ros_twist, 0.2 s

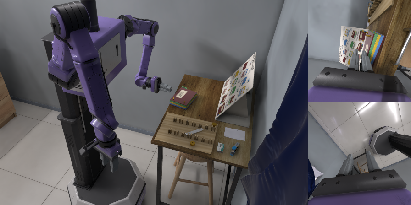R 297 -380 201, 0 0 -100, -94 35 0, 40. L 308 376 68, 98 -18 0, 0 -1 -100, 11. Base. Camera 659 -935 992, -26 75 -61, 94 33 1

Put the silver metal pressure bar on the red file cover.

right_twist: {linear: {x: 0.000, y: 0.000, z: 0.000}, angular: {x: 0.00, y: 0.00, z: 0.00}}
right_gripper: {position: 0.040}
left_twist: {linear: {x: 0.000, y: 0.000, z: 0.000}, angular: {x: 0.00, y: 0.00, z: 0.00}}
left_gripper: {position: 0.011}
cmd_vel: {linear: {x: 0.000, y: 0.000}, angular: {z: 0.00}}
